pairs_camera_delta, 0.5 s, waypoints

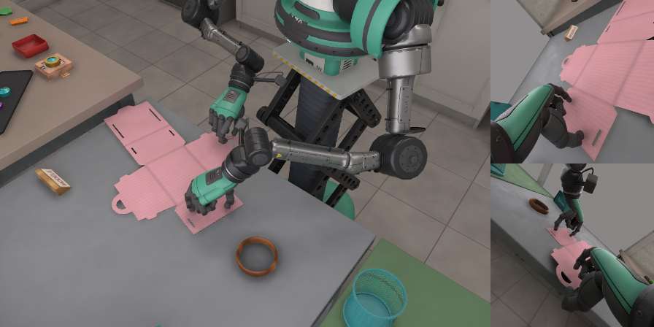R -45 -62 1065, -13 85 52, -44 42 -79, 23, tips 16 20 107, 17 72 108, 6 44 74, -10 40 66, -21 39 59. L -81 99 927, 0 68 73, 99 -9 9, 43, tips 13 -8 122, 15 -90 123, 6 -43 74, -10 -40 67, -21 -39 59. Base. Camera 762, 0 -68 -73

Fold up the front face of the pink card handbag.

R: position x=-30 y=-23 z=-61 rotation rx=+0.1 ry=+0.0 rz=+0.0 grip=-3 thumb thumb_x=+1 thumb_y=+2 thumb_z=-1 index index_x=-1 index_y=+0 index_z=+0 middle middle_x=+0 middle_y=+0 middle_z=+0 ring ring_x=+0 ring_y=+0 ring_z=+0 little little_x=+0 little_y=+0 little_z=+0 | L: position x=+0 y=+9 z=+9 rotation rx=+0.3 ry=+0.2 rz=+0.2 grip=-4 thumb thumb_x=-2 thumb_y=-2 thumb_z=-1 index index_x=+1 index_y=+3 index_z=+0 middle middle_x=+0 middle_y=+0 middle_z=+0 ring ring_x=-1 ring_y=+0 ring_z=+0 little little_x=+0 little_y=+0 little_z=+0 | base forward=+0 left=+0 turn_left=+0.0
